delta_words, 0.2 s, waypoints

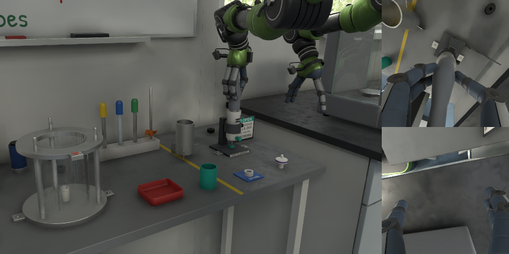R 388 292 1202, 0 100 0, -49 0 87, 126, tips 0 -75 146, 12 74 147, -12 74 147. L 144 252 1124, -4 100 -6, 56 7 83, 24, tips 0 21 143, 12 -20 146, -12 -20 146. Base. Camera 436, 1 31 95, 100 -3 0

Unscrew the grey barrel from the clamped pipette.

R right 0 L left 1 up 3 tipaway 0 close 15t500470485i500527488m500526488 B500500500
